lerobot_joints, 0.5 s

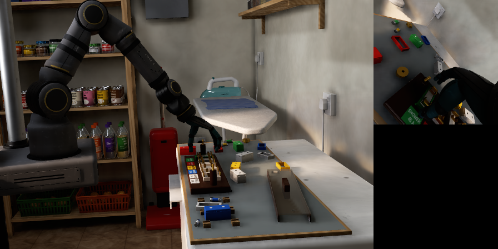R joints -26 26 -20 119 -36 1 51, 513 49 64, -1 0 -100, 100 -9 -1, 69, tips 13 -1 104, 20 81 106, 6 81 105. Torso joints 590. Base. Camera 166 -1275 399, 21 96 -18, 97 -23 -4
{"j1.pos": -25.8, "j2.pos": 26.4, "j3.pos": -20.3, "j4.pos": 119.0, "j5.pos": -35.6, "j6.pos": 0.6, "j7.pos": 51.2, "grip.pos": 86, "thumb_x.pos": 12.7, "thumb_y.pos": -1.1, "thumb_z.pos": 104.2, "index_x.pos": 20.1, "index_y.pos": 81.1, "index_z.pos": 105.6, "middle_x.pos": 5.6, "middle_y.pos": 80.6, "middle_z.pos": 105.2, "t1.pos": 589.5, "forward.pos": 0.0, "left.pos": 0.0, "turn_left.pos": 0.0}

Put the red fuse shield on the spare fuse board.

{"j1.pos": 27.8, "j2.pos": 36.4, "j3.pos": 42.6, "j4.pos": 103.1, "j5.pos": -30.2, "j6.pos": 15.8, "j7.pos": 0.4, "grip.pos": 87, "thumb_x.pos": 12.7, "thumb_y.pos": -2.1, "thumb_z.pos": 104.2, "index_x.pos": 20.1, "index_y.pos": 80.1, "index_z.pos": 105.6, "middle_x.pos": 5.6, "middle_y.pos": 81.1, "middle_z.pos": 105.1, "t1.pos": 589.7, "forward.pos": 0.0, "left.pos": 0.0, "turn_left.pos": 0.0}
